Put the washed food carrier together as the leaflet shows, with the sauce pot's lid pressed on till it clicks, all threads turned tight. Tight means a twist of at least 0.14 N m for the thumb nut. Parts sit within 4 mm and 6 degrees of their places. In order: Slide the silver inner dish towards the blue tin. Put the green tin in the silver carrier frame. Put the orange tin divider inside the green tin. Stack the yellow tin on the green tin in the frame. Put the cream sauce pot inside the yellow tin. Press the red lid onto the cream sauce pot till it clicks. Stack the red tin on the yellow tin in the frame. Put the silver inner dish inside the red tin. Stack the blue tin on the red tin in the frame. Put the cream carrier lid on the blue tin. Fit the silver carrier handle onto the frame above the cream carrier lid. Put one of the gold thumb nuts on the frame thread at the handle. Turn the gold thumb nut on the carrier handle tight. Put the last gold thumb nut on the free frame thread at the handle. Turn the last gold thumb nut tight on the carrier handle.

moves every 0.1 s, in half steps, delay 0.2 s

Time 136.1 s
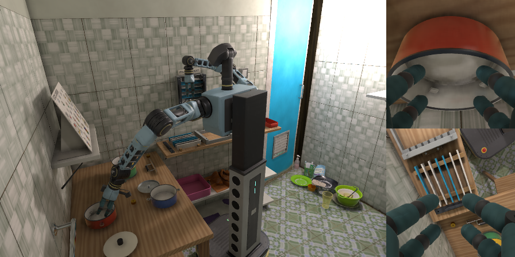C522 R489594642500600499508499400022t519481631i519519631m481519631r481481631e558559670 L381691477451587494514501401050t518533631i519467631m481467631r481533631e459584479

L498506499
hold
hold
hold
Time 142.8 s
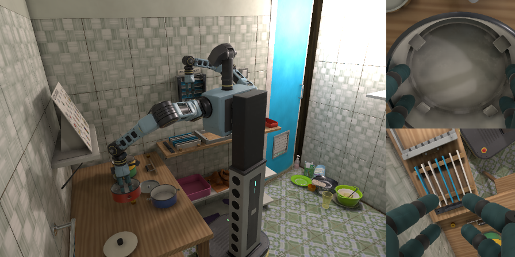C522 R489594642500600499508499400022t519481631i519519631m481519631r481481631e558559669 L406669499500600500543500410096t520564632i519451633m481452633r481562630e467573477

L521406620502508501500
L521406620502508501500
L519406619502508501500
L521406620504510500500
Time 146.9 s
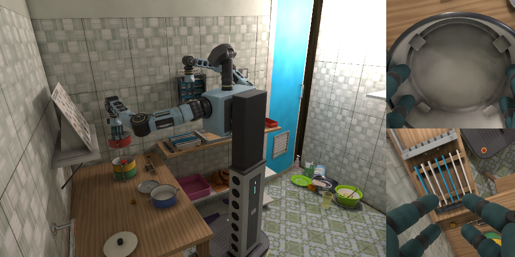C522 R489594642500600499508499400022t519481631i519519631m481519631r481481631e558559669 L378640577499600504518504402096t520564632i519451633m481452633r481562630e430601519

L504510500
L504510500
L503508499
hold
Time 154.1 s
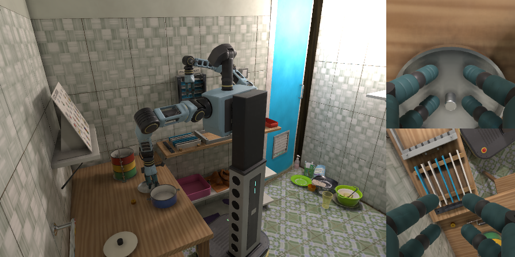C522 R489594642500600499508499400022t519481631i519519631m481519631r481481631e558559669 L429702538500600500542500409024t519520631i519480631m481480631r481520631e444587493

hold
Lm500507500r500492500
Lm500517494r500483494
Lm500517493r500483493
Lm500517492r500483492
Lm500516492r500484492
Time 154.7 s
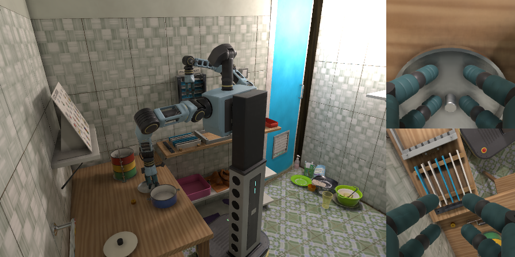C522 R489594642500600499508499400022t519481631i519519631m481519631r481481631e558559669 L429702538500600500542500409024t519520631i519480631m481487630r481513630e443587493

Lm500516492
Lr500484492
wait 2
L500486500
L500470504500502500500
L500444523500504500500
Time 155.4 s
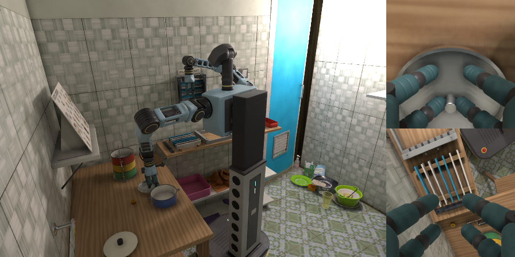C522 R489594642500600499508499400022t519481631i519519631m481519631r481481631e558559669 L429702538500600500542500409024t519520631i519480631m481488629r481512629e444587493

L501422545500506500500
L497408571500506500500
L497402587500508500500
L496400596500510500500
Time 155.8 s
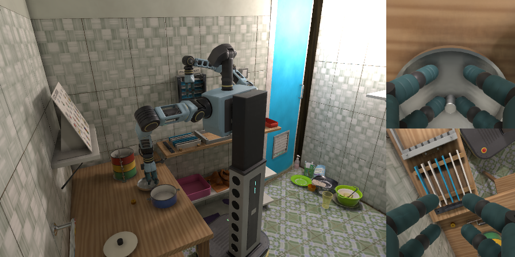C522 R489594642500600500508499400022t519481631i519519631m481519631r481481631e558559669 L428695541500600500540500408024t519520631i519480631m481488629r481512629e445583492

L496398600500510500500
L495398602500510500500
L495396602500510500500
L490398602500512500500
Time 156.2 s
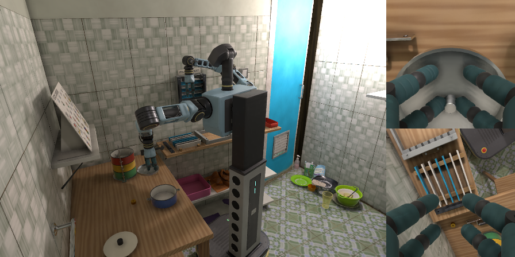C522 R489594642500600499508499400022t519481631i519519631m481519631r481481631e558559669 L427677557500600500535500406024t519520631i519480631m481488629r481512629e443585493

L478400599502512501500
L453408586502514501500e461562561
L424420571502514501500e463554569
L399442544500514500500e469540563
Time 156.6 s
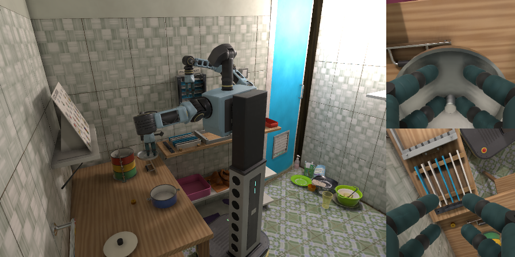C522 R489594642500600500508500400022t519481631i519519631m481519631r481481631e558559669 L425661573500600500529500404024t519520631i519480631m481488629r481512629e438595500

L379464518500512500500e476528551
L369486496500512500500
L366498482502510501500
L373512478501510503500
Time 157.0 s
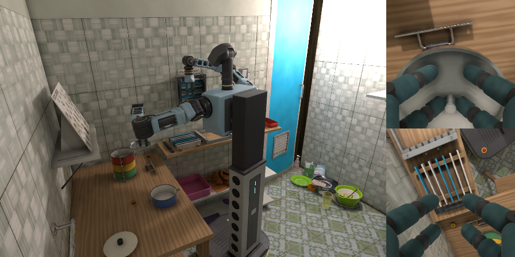C522 R489594642500600500508500400022t519481631i519519631m481519631r481481631e558559669 L408653580501600500522500402024t519520631i519480631m481488629r481512629e434601509

L386526476501508503500
L420536482
L455540489
L483530494
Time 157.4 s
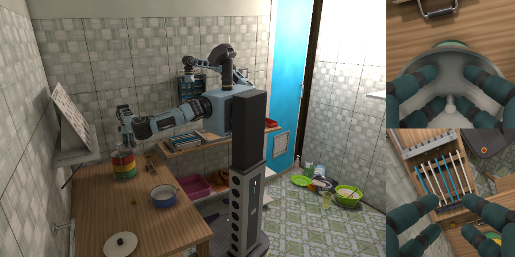C522 R489594642500600500508500400022t519481631i519519631m481519631r481481631e558559669 L390654578501600500517500401024t519520631i519480631m481488629r481512629e432603514

hold
hold
hold
L503500499499502502500
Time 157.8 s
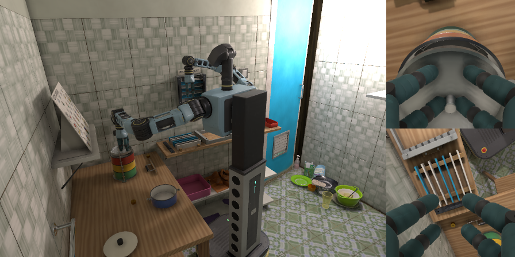C522 R489594642500600499508499400022t519481631i519519631m481519631r481481631e558559669 L384659577501600500516500401024t519520631i519480631m481488629r481512629e432605516

hold
hold
hold
hold
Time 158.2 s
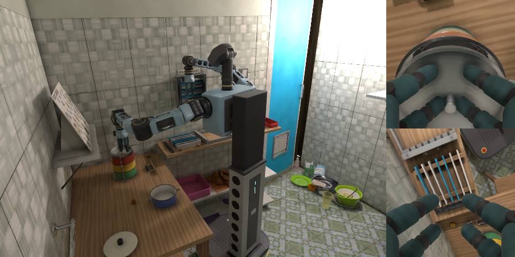C522 R489594642500600499508499400022t519481631i519519631m481519631r481481631e558559669 L384660576500600500515500401024t519520631i519480631m481488629r481512629e432605516

L504500500501500498500
L504504500502500497500
L504508500503500495500
L504510500
L503512499
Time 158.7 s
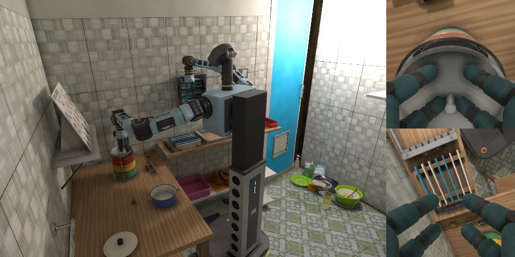C522 R489594642500600499508499400022t519481631i519519631m481519631r481481631e558559669 L384661577502600501515500401024t519520631i519480631m481488629r481512629e432605516

L504512498
L504512498
L503512499
L503512499
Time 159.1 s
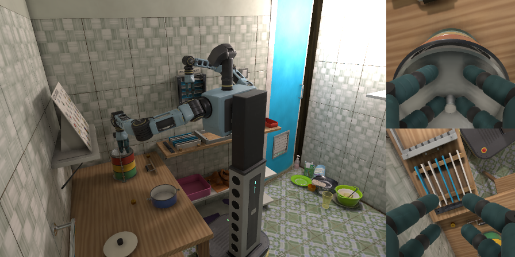C522 R489594642500600499508499400022t519481631i519519631m481519631r481481631e558559669 L384663576503600501515501401024t519520631i519480631m481488629r481512629e432606516

L503512499
L504510500
L504510500
L504510500
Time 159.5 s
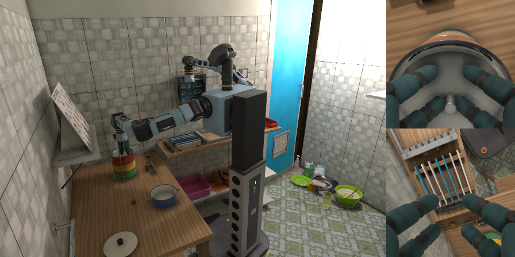C522 R489594642500600499508499400022t519481631i519519631m481519631r481481631e558559669 L384665576503600501515501401024t519520631i519480631m481488629r481512629e432607517

L503512499
L503512499
L503510499
L504508500
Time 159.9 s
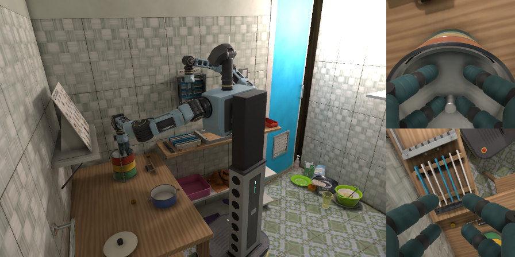C522 R489594642500600499508499400022t519481631i519519631m481519631r481481631e558559669 L384667576503600501515501401024t519520631i519480631m481488629r481512629e432607517

L504506500
hold
L503500499
hold
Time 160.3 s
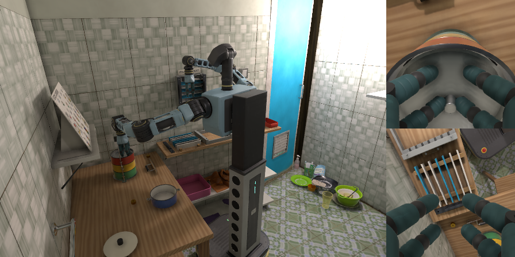C522 R489594642500600499508499400022t519481631i519519631m481519631r481481631e558559669 L384669577503600501515501401024t519520631i519480631m481488629r481512629e432608517

hold
Lm500508496r500492496
L503496499m500499500r500499500
L503482499t500502500i500498500m500498500r500502500
L504466500t500503500i500497500m500498500r500503500
L521442503500498500500t500501500r500502500
L543424507500496500500m500496500r500504500
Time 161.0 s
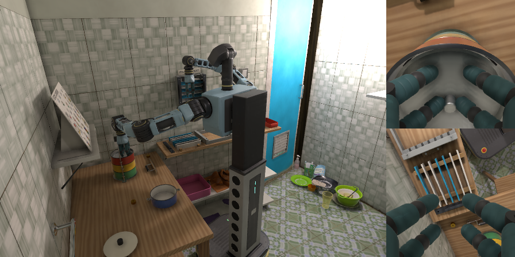C522 R489594642500600499508499400022t519481631i519519631m481519631r481481631e558559669 L384668576503600501515501401026t519521631i519479631m481485629r481514629e432607517

L573420507500494500500t500500501m500494501r500505501
L598430503500492500500t500501500m500494501r500506501
L607454481500490500500r500505501
L607480454500488500500m500497501r500504501
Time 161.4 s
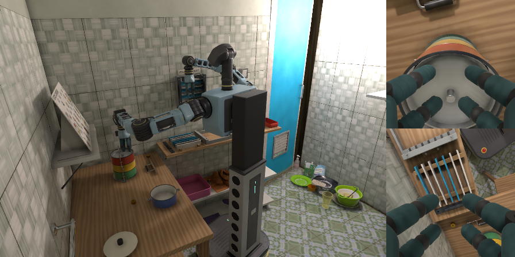C522 R489594642500600499508499400022t519481631i519519631m481519631r481481631e558559669 L391657577502600502517501402029t519522631i519477631m481482630r481518629e433603511

L593504430500488500500
L581520416498488499500
L573528409499490497500
L571532405499490497500
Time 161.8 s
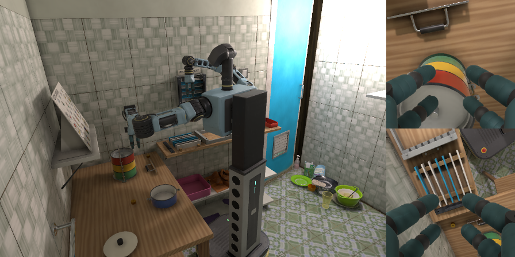C522 R489594642500600499508499400022t519481631i519519631m481519631r481481631e558559669 L407654570500600502523502403029t519523631i519477631m481478631r481522630e439592498

L569532404499492497500
L569532404498492499500e567418454
L568532406498492499500e568426461
L568532406500490500500e568434469
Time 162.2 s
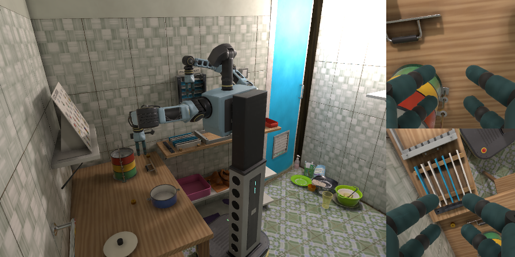C522 R489594642500600499508499400022t519481631i519519631m481519631r481481631e558559669 L417659556501600501528501404030t519523631i519477631m481478631r481522631e449577489

L568532406500490500500
L568532406500490500500
L568532406498490499500
L567532407498490499500
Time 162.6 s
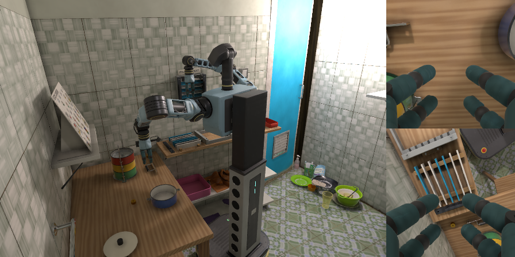C522 R489594642500600499508499400022t519481631i519519631m481519631r481481631e558559669 L427664540500600501533501406030t519523631i519477631m481478631r481522631e460566484

L567532407498492499500
L567532407498492499500
L567532407498492499500e545468499
L565532408500490500500
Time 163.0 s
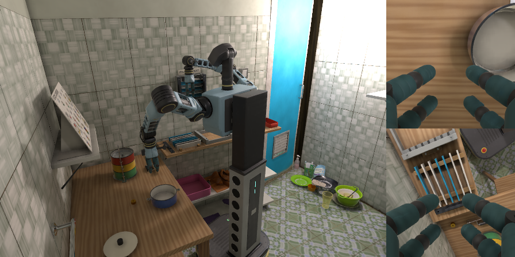C522 R489594642500600499508499400022t519481631i519519631m481519631r481481631e558559669 L436669527500600501537501407030t519523631i519477631m481478631r481522631e468560483

L558528418
L550522432497494501500
L534514455497496501500
hold
